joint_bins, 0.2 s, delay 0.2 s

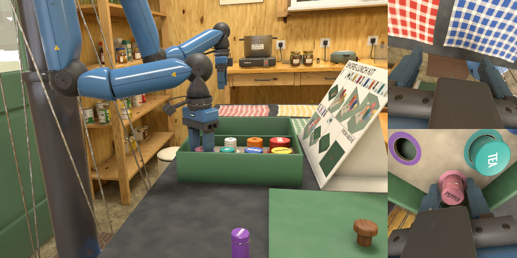R joints -13 -5 103 0 -98 -37, 397 -144 61, 0 0 -100, 76 -65 0, 45. L joints 39 9 104 0 -113 -39, 387 468 156, 0 0 -100, 0 -100 0, 94. Torso joints 778. Base. Camera 550 -953 357, -20 94 -27, 98 19 -5

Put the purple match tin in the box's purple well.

130 130 143 128 111 126 122 128 128 128 128 128 128 255 128 128 128 128
